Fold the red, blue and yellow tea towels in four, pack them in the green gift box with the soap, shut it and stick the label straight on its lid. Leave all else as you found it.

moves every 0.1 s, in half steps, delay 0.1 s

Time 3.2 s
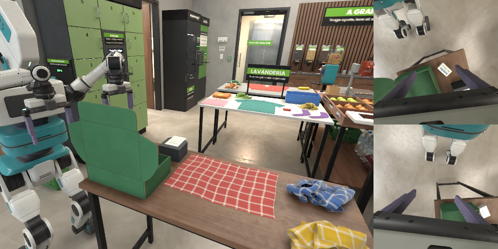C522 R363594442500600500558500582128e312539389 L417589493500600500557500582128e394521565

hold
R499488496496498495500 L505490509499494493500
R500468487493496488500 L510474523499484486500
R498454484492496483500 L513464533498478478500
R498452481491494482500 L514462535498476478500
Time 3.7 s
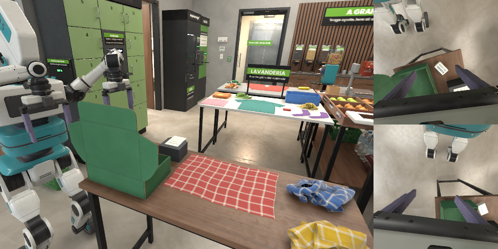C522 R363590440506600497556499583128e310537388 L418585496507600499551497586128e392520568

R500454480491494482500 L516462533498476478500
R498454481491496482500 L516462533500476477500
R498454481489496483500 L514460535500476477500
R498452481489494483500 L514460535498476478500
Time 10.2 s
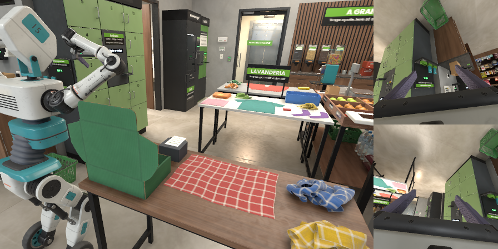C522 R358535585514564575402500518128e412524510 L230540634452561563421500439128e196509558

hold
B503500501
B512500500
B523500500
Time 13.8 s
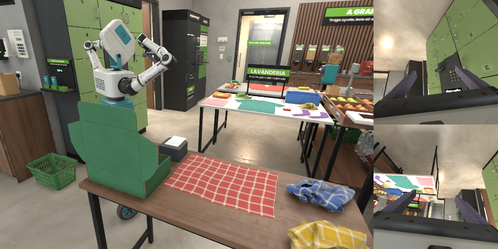C522 R459535676546564562420500560128e476524584 L366540777484561577402500480128e308508727

L503500500 B569495423
B570494421
B571494421
B572495420
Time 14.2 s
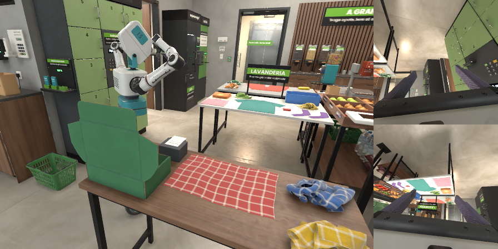C522 R489535670558564551434500575128e485524578 L419540788501562579400500501128e346508748

B572495420
B571495420
B570495421
B569495423
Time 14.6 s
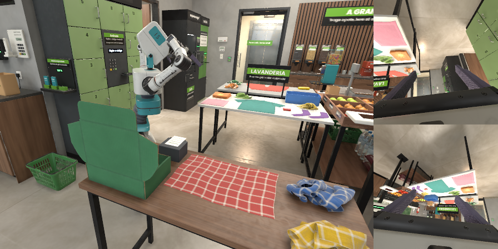C522 R522535655568564535454500589128e496524567 L484540787520562576403500525128e402508766

B568495425
B566495427
B563496430
B560497433
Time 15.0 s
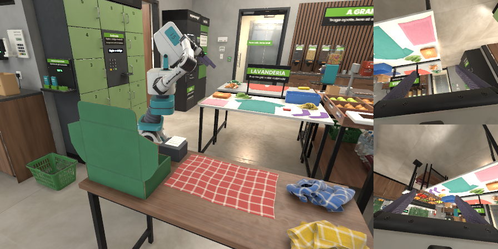C522 R549535634575564518477500597128e503524554 L542540770537562569412500547128e459508770

B557497437
B553497441
B549497445
B544498450
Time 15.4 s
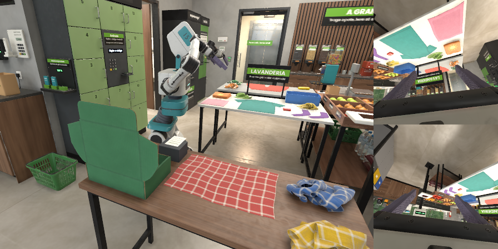C522 R568535611577564503496500600128e506524542 L588540747550562561423500564128e505508762

B540498456
L497500502 B535499461
R500500500 B530499467
B524500473
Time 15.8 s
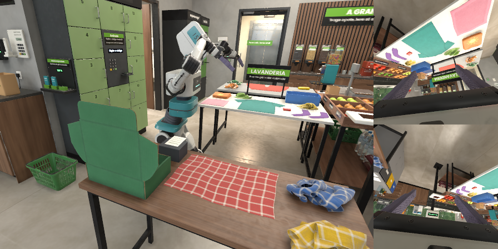C522 R578535591576564491512500599128e507524532 L619540722559561552434500575128e543508749

B519500479
L497498502 B513500485
R500498503 B508500491
hold
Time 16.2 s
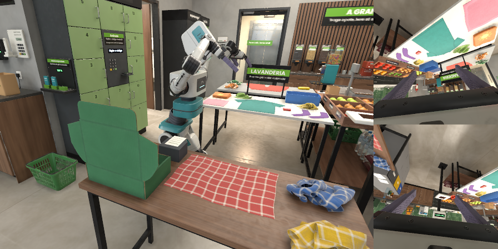C522 R582535584575564487517500599128e507524529 L629540712562561549438500578128e552508745

L500500503
hold
hold
hold
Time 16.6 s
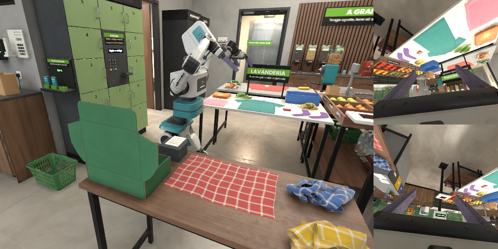C522 R582535583575564486518500598128e507524529 L630540712562561548438500579128e553509745

B502500500
B510500500
B523500500
B537500500
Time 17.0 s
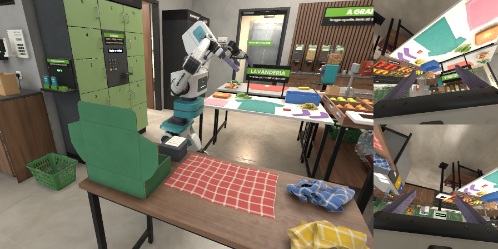C522 R585535582576564486518500598128e511524527 L633540710563561548439501579128e557509743

B548500500
B555500500
B559500500
B558500500
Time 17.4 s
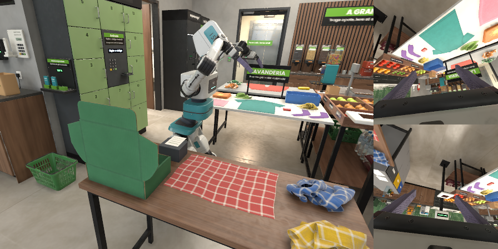C522 R604535573576564486518500598128e526524520 L652540702562561548439500579128e573509736

B553500500
B545500500
B535500500
B521500500
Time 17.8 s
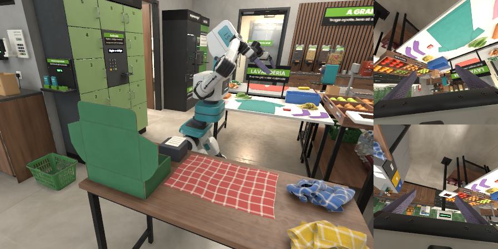C522 R625535564575564486518500598128e548524511 L673540692562561549438500579128e594509726

B508500500
B502500496
B503500490
B507500483
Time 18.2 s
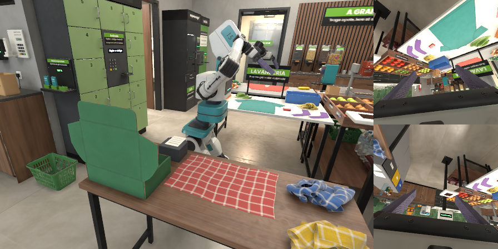C522 R628535562575564486518500598128e553524508 L677540690563561548439500579128e600509724

B511500477
L502500499 B514500470
R499500498 B517499464
L500500497 B520499458
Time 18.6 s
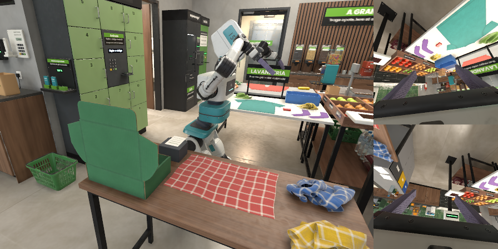C522 R627535553574564480526500596128e549524506 L686540677566561543446500584128e611509718

B523499452
B525499447
L502500499 B527499442
B529498437
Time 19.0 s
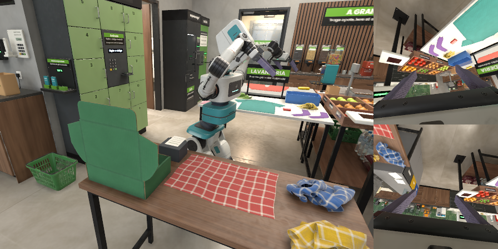C522 R624535536570564469541500591128e539524502 L701540649572561532459500591128e631508702

B530498433
B532498430
R499500498 B534498426
B535497423
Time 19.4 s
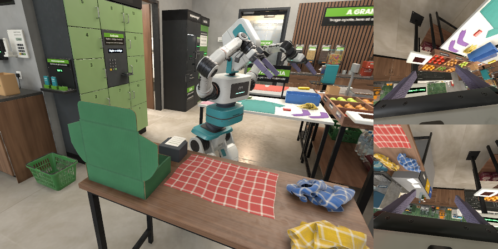C522 R614535515562564455559500581128e525524499 L714540609577561516479500598128e656508676

B536497421
L499500498 B537497420
B538497418
B538497417
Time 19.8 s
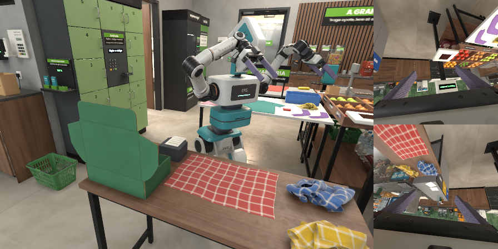C522 R598535492549564441577500564128e508524499 L718540559579561497504500600128e678508639

B538497417
R498500501 B537497418
B537498419
B537498421
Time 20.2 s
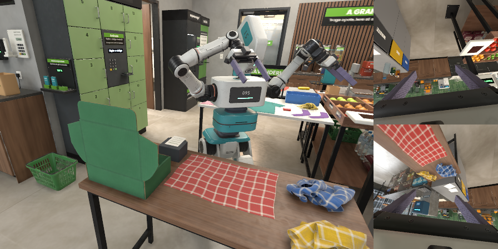C522 R576535474532564430591500542128e491524503 L709540508575561477529500596128e691508595

B536497423
B534497425
B533498428
B531498431
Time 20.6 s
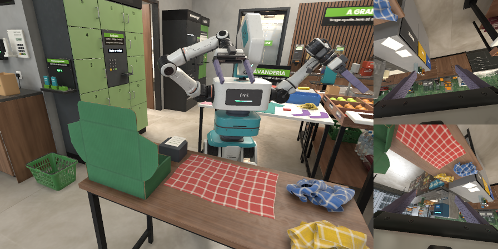C522 R549535462513564424599500517128e473524514 L686540460567561458553500585128e691508543

B529498435
B528499440
L500498503 B526499445
B523499450
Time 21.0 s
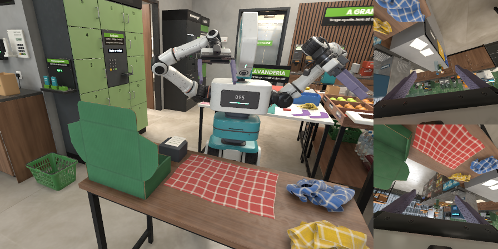C522 R531535458500564423600500500128e465524521 L666540433559561447567500575128e686508518

B520499456
B518499461
L501500502 B515499467
R502500499 B512500474
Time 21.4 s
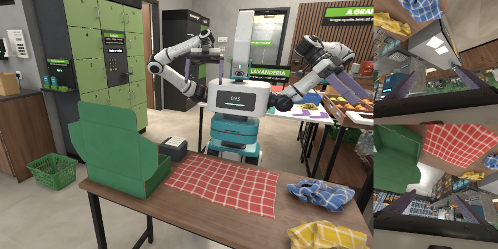C522 R516535457490564424599500487128e459524529 L646540414551561440576500565128e677508495

B509500481
B506500487
R502500499 L503500500 B503500493
hold
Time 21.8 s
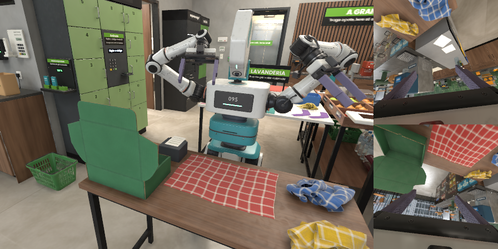C522 R510535457486564425598500481128e457524532 L638540407548561437579500561128e672508484

hold
hold
hold
hold
R500496500 L500496500
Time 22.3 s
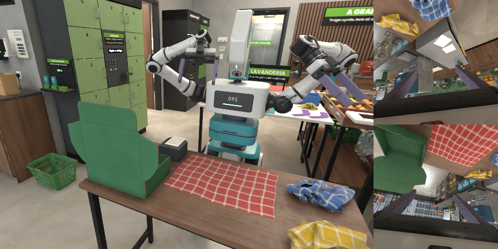C522 R510535457486564425598500481128e457524533 L638540407548561437580500561128e672509484

R500484500e500484500 L500484500e500484500
R500468500e500466500 L500468500e500466500
R500454500e500456500 L500454500e500456500
R500448500e503454500 L500448500e498456501
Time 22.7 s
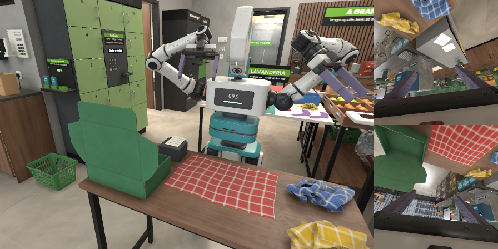C522 R510530457486564425598500481128e457521533 L638535407548561437580500561128e672505484

R500452500e502456499 L500454500e498458501
R500458500e500460500 L500458500e500458500
R500460500e500460500 L500460500e500458500
R500460500e500460500 L500458500e500458500
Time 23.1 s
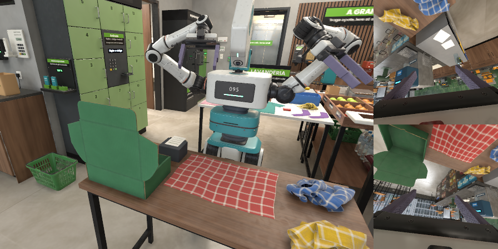C522 R510518457486564425598500481128e457508532 L638523407548561437580500561128e672493484

R500462500e500460500 L500460500e500460500
R500464500e498462501 L500464500e502462499
R500472500e496466501 L500474500e503464498
Re496480501 L500488500e503478498
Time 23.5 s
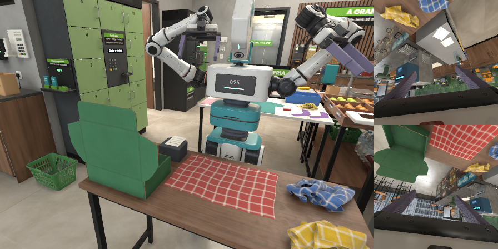C522 R510510457486564425598500481128e457500532 L638515407548561437580500561128e672484484

hold
hold
hold
hold
R500498500
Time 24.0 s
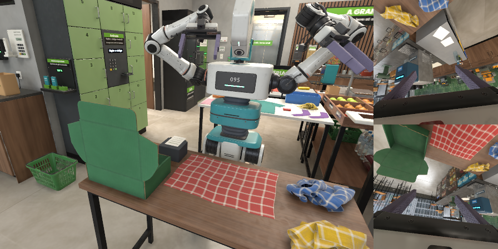C522 R510510457486564425598500481128e457499533 L638515407548561437580500561128e672484484

L503500500
L510502500501500502500
L520506500505500503500
L531510501508500507500e523518507
L540516502511500507500e531524511
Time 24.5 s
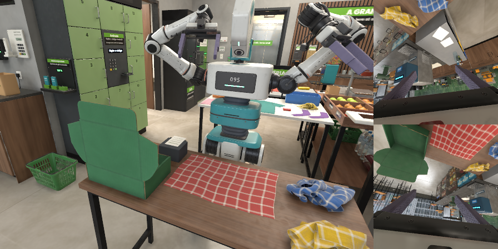C522 R510510457486564425598500481128e457499533 L640516407547563438580500561128e674485484

L545522503512502509500e537534509
L548532503514506512500e545544508
L548540503517508512500e548552506
L545550503520512515500e547560501
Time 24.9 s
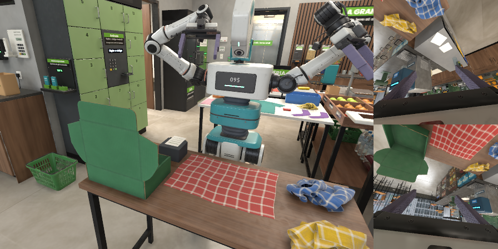C522 R510510457486564425598500481128e457499533 L651522408539573444582501558128e686496486

L537560499521516517500e547568499
L525570496522522518500e544576491
L511578494523528520500e538584483
L493584491523534520500e530590474
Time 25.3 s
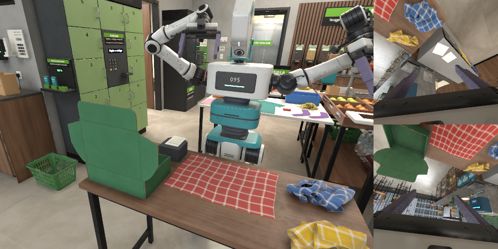C522 R510510457486564425598500481128e457499533 L658534408523584451588503548128e694509486

L472586487522540521500e519590462
L452588484520546520500e507588454
L434588481519548518500e496588442
L420584479516548518500e484578434
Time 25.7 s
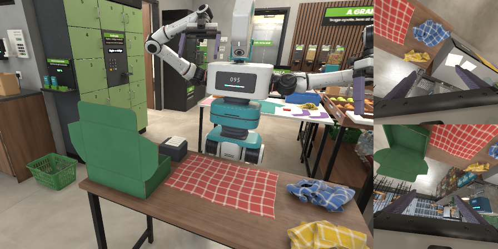C522 R510510457486564425598500481128e457499533 L652553405495593464597513519128e698529478

L408578480517548515500e471572431
Re497498500 L402570482514548512500e460558427
L398564486511548507500e455540429
L394554491508548504500e445532429
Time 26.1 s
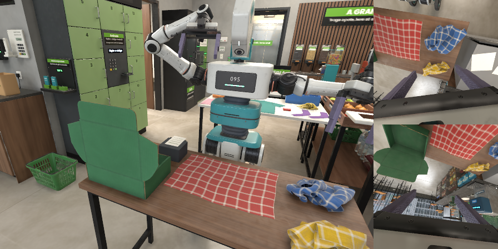C522 R510510457485564425598500481128e457499533 L633571400473595482596524485128e692545462

L392548495507548499500e441520432
L396542500505546496500e438506437
L403532502501546494500e433500441
L408528506499546493500e432490446
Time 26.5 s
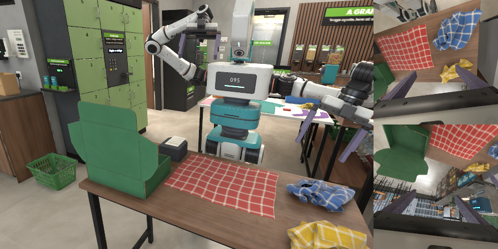C522 R510510457485564425598500481128e457499532 L606582399470596500582525449128e675550444

L417524507497542490500e436482454
L428516505495540487500e438472460
L438512505495536487500e440470466
Re498500501 L448510505492532486500e443470473
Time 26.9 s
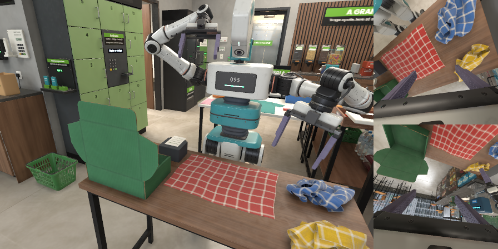C522 R510510457485564425598500481128e457499532 L591587400479598506565519426128e663546436

L458506502492530486500e451470480
L466504499492526486500e455468485
L473502498493522488500e460472488
L480500498494518489500e468478492
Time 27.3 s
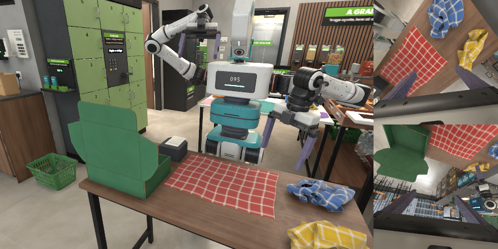C522 R510510457485564425598500481128e457499532 L581588401491600504547508412128e652539431

L488498497495514491500e472478494
L492500496495510494500e482486496
L493500498496506495500e489490499
hold
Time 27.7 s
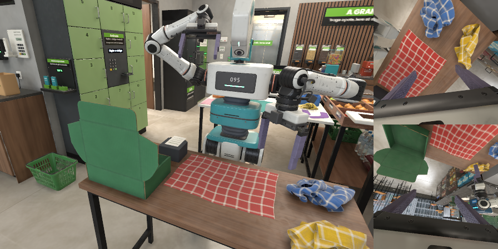C522 R510510457485564425598500481128e457499532 L577588400499600501537501407128e646534429

hold
hold
hold
R504504499502498499500
R512510499503496495500
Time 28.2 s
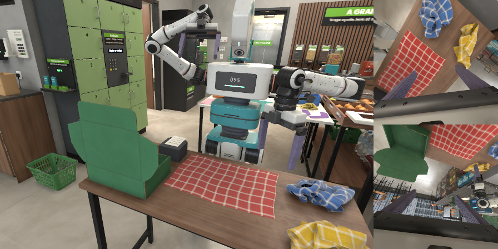C522 R510510457486564425598500481128e457499532 L577588400500600500537500407128e645534429

R522516498505492491500e497504500
R530520499509488488500e497504502
R538524500510486484500e496506498
R548530500511484479500e495508497
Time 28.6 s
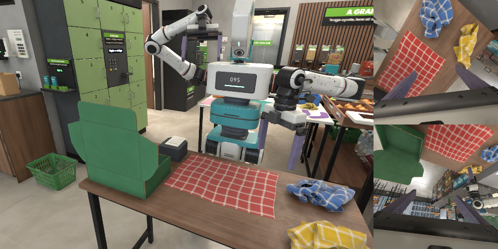C522 R515513457494568427599495487128e456500532 L577588400500600500537500407128e645534429

R556532504513482475500e493510498
R565530508515480470500e495512497 L500500500
R573524512516480465500e493514495
R580518514519480460500e492516493
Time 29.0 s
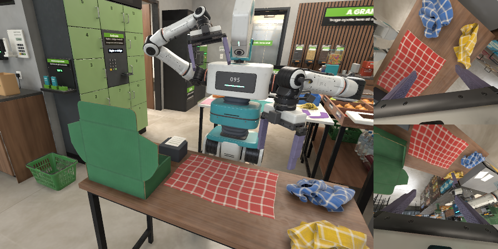C522 R529521458520574436596474500128e455503531 L577588400500600500537500407128e645534429

R585508517520480454500e491518495
R586496519521482448500e489520496
R583480519521484443500e489522496
R581462516523488436500e489524496
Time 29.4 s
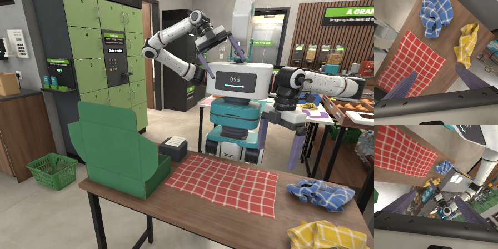C522 R546522461550571450583445506128e453506530 L577588400500600500537500407128e645534429

R573444509526494429500e489524496
R561426500532500424500e489524496
R547414491541506420500e492524493
R531408481554512417500e493524491
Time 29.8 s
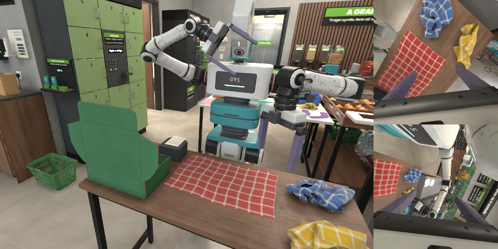C522 R563508463586538467536407489128e451512529 L577588400500600500537500407128e645534429

R515408470567514417500e494522489
R503414462580514417500e497520487
R490422452590512417500e499518486
R476436437597512416500
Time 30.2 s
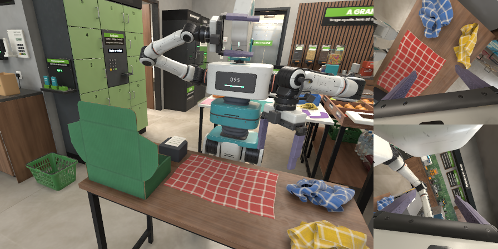C522 R566490457594502466482418445128e450515527 L577588400500600500537500407128e645534429

R465456423604510416500
R456480415607508416500
R450504407609508415500
R449532405611508415500
